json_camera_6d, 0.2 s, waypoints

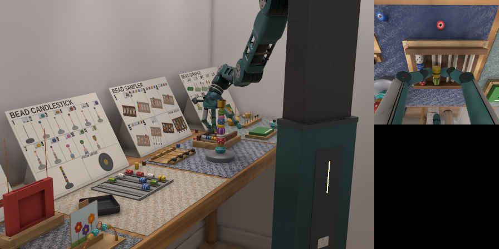R 119 19 2091, 5 98 19, 86 -14 50, 83, tips 0 -18 152, 15 8 153, -100 58 134. Base. Camera 560, 1 -97 -23
{"arm": {"position": [0.119, 0.019, 2.091], "rotation": [-0.516, -0.141, 0.845, 0.855, -0.144, 0.498], "gripper": 0.083, "thumb": [0.000, -0.018, 0.152], "index": [0.015, 0.008, 0.153], "middle": [-0.100, 0.058, 0.134]}, "base": [0.000, 0.000, 0.000]}

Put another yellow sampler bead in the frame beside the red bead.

{"arm": {"position": [0.119, 0.026, 2.092], "rotation": [-0.522, -0.141, 0.841, 0.851, -0.148, 0.503], "gripper": 0.069, "thumb": [0.000, -0.014, 0.151], "index": [0.009, 0.005, 0.150], "middle": [-0.100, 0.058, 0.133]}, "base": [0.000, 0.000, -0.001]}
